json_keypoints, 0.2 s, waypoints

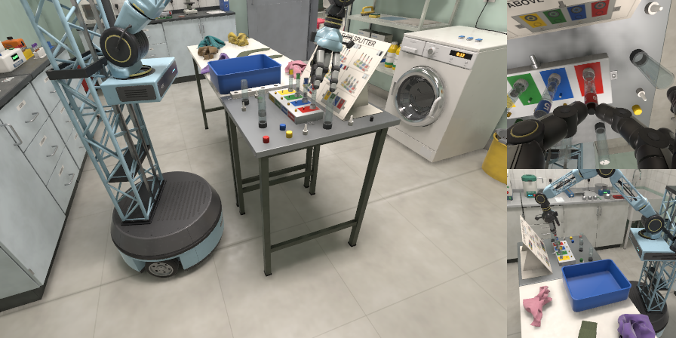R 769 -94 952, -25 -9 -96, 9 -99 7, 8, tips 0 -17 176, 30 101 174, 0 15 178, -30 101 174. Base. Camera 518 -1096 1290, -1 80 -60, 100 -3 -5
{"arm": {"points": [799.0, -82.8, 1068.0, 767.9, -79.4, 951.3, 770.5, -107.7, 953.2], "thumb": [0.0, -16.9, 175.6], "index": [30.3, 100.6, 173.8], "middle": [0.0, 14.8, 178.0], "ring": [-30.3, 100.5, 173.7]}, "base": [0.0, 0.0, 0.000]}

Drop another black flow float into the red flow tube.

{"arm": {"points": [799.1, -82.7, 1068.8, 768.0, -78.7, 952.0, 770.7, -108.4, 954.1], "thumb": [0.0, -17.9, 175.6], "index": [30.3, 102.5, 172.4], "middle": [0.0, 15.8, 177.9], "ring": [-30.3, 102.4, 173.3]}}
